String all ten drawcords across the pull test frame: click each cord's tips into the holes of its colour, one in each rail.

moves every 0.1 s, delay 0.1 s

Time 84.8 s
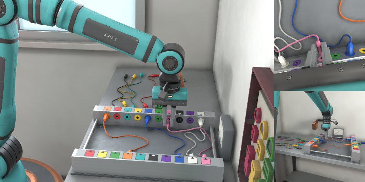C524 R527653520500600499400500510012

R500499500
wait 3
R499499501
hold
hold
R500499502
R500499504
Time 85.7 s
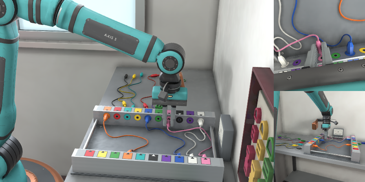C524 R527653520500600500400500510012

R500499506
R500499507
R500499507
R500499507
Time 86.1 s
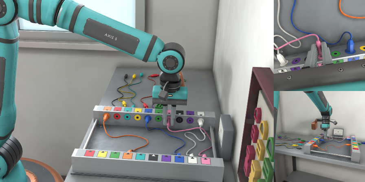C524 R528653522500600500400500510012

R500499508
R500499508
R500499509
R500499509
